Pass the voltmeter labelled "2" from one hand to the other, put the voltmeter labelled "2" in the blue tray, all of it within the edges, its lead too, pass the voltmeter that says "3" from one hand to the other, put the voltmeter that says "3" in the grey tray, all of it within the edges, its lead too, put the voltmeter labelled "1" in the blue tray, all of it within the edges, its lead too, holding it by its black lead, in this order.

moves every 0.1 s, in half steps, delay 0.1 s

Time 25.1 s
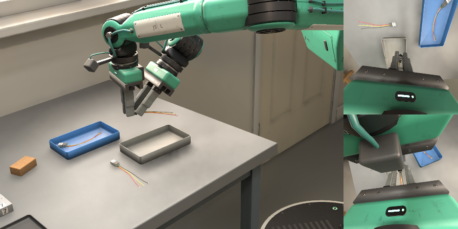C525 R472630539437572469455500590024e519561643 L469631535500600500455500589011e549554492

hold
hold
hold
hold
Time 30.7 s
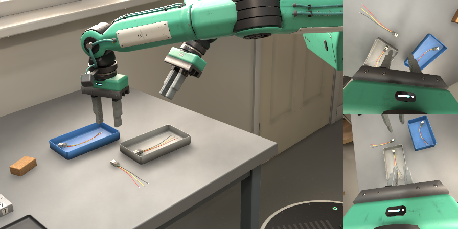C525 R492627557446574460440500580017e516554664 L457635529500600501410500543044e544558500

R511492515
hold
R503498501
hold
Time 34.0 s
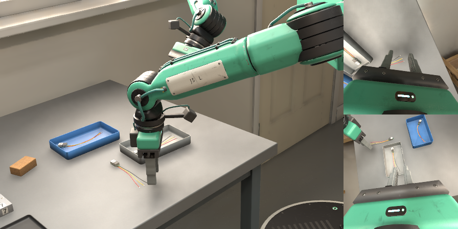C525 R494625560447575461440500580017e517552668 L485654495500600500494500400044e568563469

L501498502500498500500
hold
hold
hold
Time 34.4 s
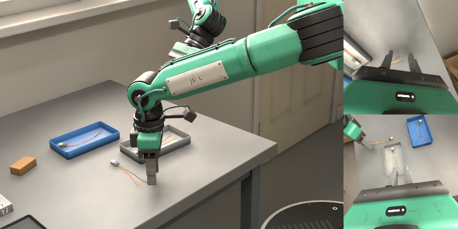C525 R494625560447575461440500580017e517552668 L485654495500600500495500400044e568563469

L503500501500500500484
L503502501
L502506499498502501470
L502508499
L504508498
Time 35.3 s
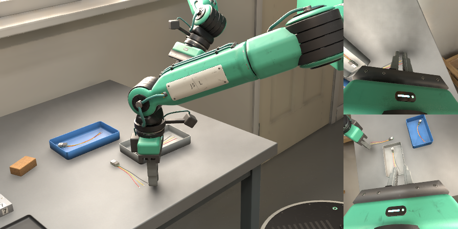C525 R494625560447575461440500580017e517552668 L485658494500600500494500400011e567565469

L503506501
L502498504500500500496
L503498501
hold
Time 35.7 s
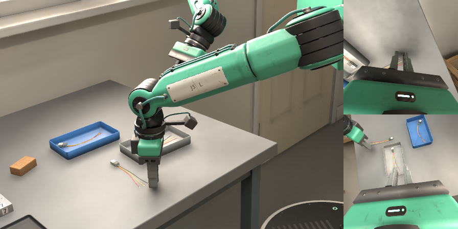C525 R494625560447575461440500580017e517552668 L485658494500600500494500400011e567565470

L503498501
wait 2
L498498505
L493498509
L497500512500510500500
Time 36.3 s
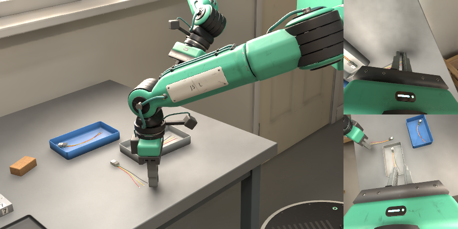C525 R494625560447575461440500580017e517552668 L485658494500600500494500400008e567565470

L500500511500522500500
L503500507500540500500
L504500505500554500500
L499500503500558500500e495508504
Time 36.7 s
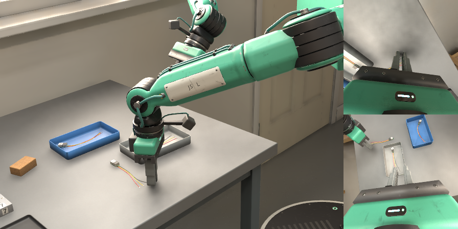C525 R494625560447575461440500580017e517552668 L484658496500600500478500402008e566566470

L492500506501552502500
L484500509501548502500
L482500514498546501500
L479500518498542501500e476508521
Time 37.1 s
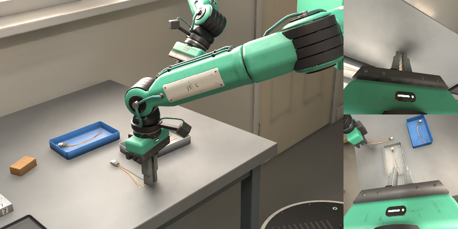C525 R494625560447575461440500580017e517552668 L483658497500600501442501418008e565567471

L481500521500536500500e473504524
L482500523501524502500
L483500527
L483500527
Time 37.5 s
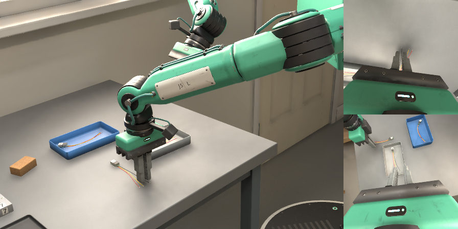C525 R494625560447575461440500580017e517552668 L479658500500600500423500436008e561568475

L483500527500498500503
L487500516500498500503
L496500506501500502489
L499500498
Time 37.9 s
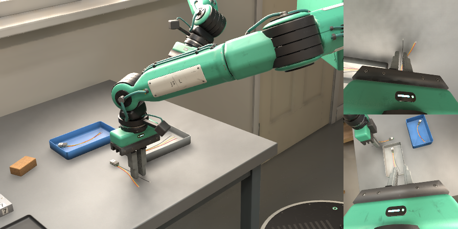C525 R494625560447575461440500580017e517552668 L475658505501600500423501436011e558569478

hold
hold
hold
hold
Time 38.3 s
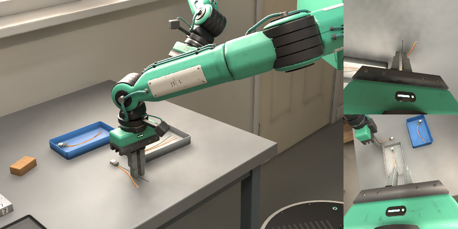C525 R494625560447575461440500580017e517552668 L475658504500600501423500437001e558569478

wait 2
L503496501
L501490502
L499480503
L498468505
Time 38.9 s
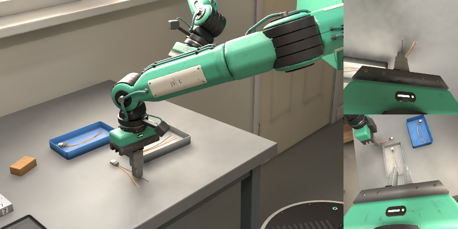C525 R494625560447575461440500580017e517552668 L475657504500600501423500437000e558568478

L495458509
L490452513
L485452515e485478520
L480452519
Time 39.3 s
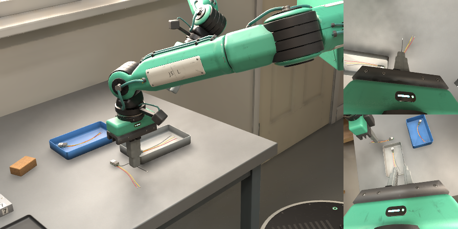C525 R494625560447575461440500580017e517552668 L473649506500600501423500437000e557564479

L475452522
L474456526
L473456524
L473456524
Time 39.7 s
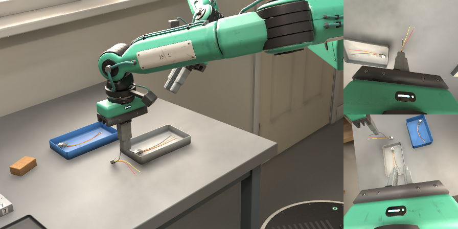C525 R494625560447575461440500580017e517552668 L468641510500600501423500437000e555561483

L474456526498502501500
L475458528498508501500
L477460534496518500500
L477464543494530501500e472488547
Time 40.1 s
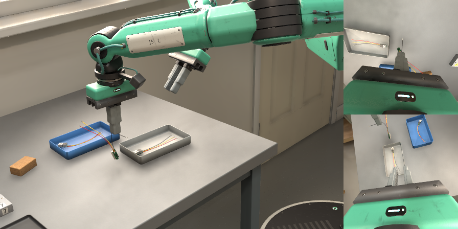C525 R494625560447575461440500580017e517552668 L462632515500600500421500438000e550559489

L475470554493544503500e471490549
L474478561491556504500e472496551
L475486569490568507500e469504550
L473492575488574507500e473502553
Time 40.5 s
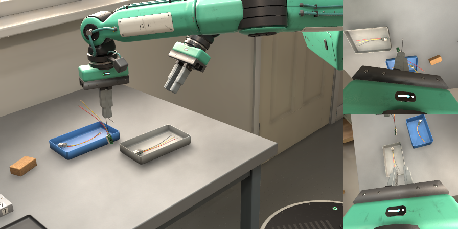C525 R494625560447575461440500580017e517552668 L456626525498600495406496465000e545556498

L471496575489576509500e474506550
L470496576491576510500e477508547
L472498571493572509500e482512540
L476498567494568511500e481510537
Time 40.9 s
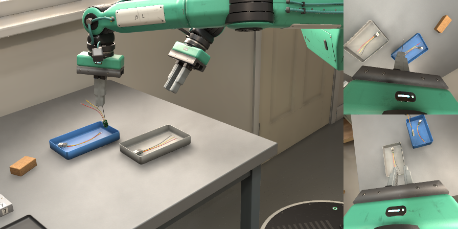C525 R494625560447575461440500580017e517552668 L450625541488599492403490520000e541556507

L480498559496560511500
L483498551498550510500
L486500539499538507500
L490500528500528504500
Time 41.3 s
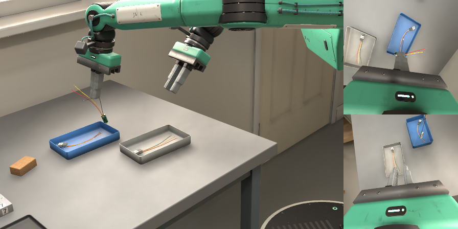C525 R494625560447575461440500580017e517552668 L445626553479598496422485560000e538558512

L496500517499518503500
L499500509499508503500
L502498506501502502500
hold
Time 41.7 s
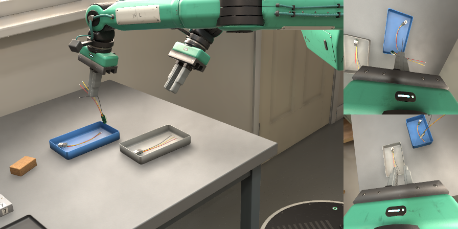C525 R494625560447575461440500580017e517552668 L443626557476597499432484571000e538559514

hold
hold
hold
hold
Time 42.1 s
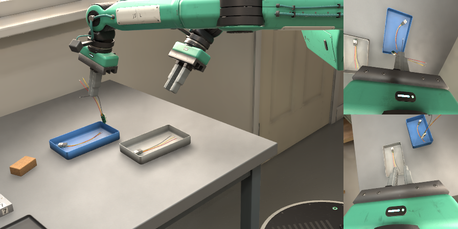C525 R494625560447575461440500580017e517552668 L443626557476597500432484571000e538559514

hold
hold
hold
hold
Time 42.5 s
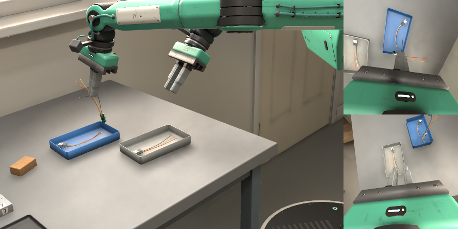C525 R494625560447575461440500580017e517552668 L443626557476597500432484571000e538559514

hold
hold
hold
hold
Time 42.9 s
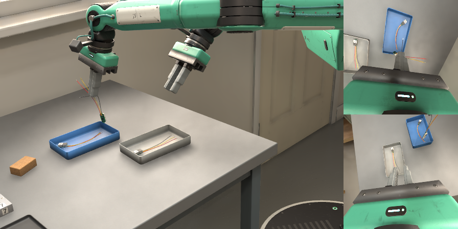C525 R494625560447575461440500580017e517552668 L443626557476597500432484571000e538559514

hold
hold
hold
hold
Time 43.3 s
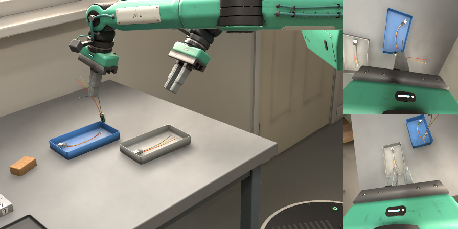C525 R494625560447575461440500580017e517552668 L443626557476597500432484571000e538559514

hold
hold
L503502501500502500500
L504508498499502498500
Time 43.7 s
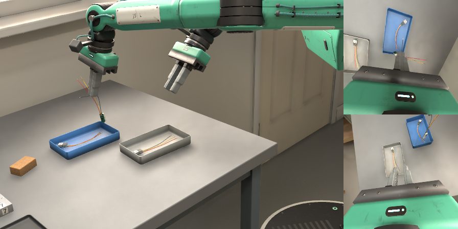C525 R494625560447575461440500580017e517552668 L443626557476597500432484571000e538559514

L507518497
L510526498498502496500
L511526500
L510524502501500497500
